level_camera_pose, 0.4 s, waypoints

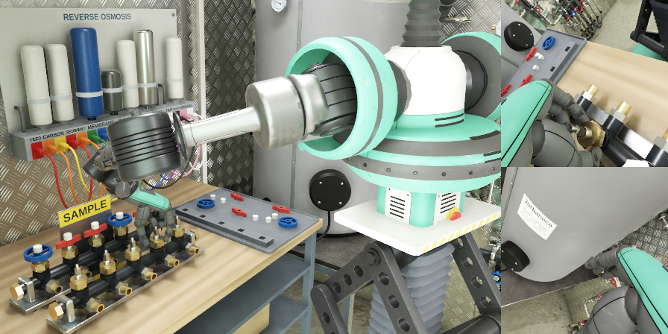R 449 111 1272, 0 100 -1, -13 1 99, 96, tips 15 -12 123, 21 106 124, 4 106 125, -13 107 122, -28 104 102. L -213 512 975, 0 100 0, -89 0 -46, 18, tips 15 -23 125, 15 -68 126, 6 -44 74, -10 -40 66, -21 -39 60. Base. Camera 597, 0 32 95, 100 -1 0
R612528568500600499487501599096t500500500i500500500m500500500r500500500l500500500 L447628494500600500411500454018t500500500i500500500m500500500r500500500l500500500 B500500500

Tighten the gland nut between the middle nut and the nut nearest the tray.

L447628494500600500411500454000t503464487i506536484m500500497r500500497l500500498
